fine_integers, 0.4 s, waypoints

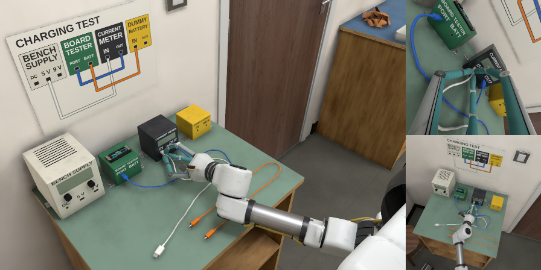R 720 -146 839, 95 11 -30, 23 -88 41, 5, tips 0 -8 200, 8 4 199, -8 3 199. Camera 13 280 1593, 60 -49 -64, -64 -77 -1
72008,-14574,83898,22940,6552,17248,483,0,-849,19974,791,400,19923,-840,348,19881

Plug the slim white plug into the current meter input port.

72362,-14482,84063,22885,6560,17315,284,0,-852,19878,941,548,19858,-717,439,19882
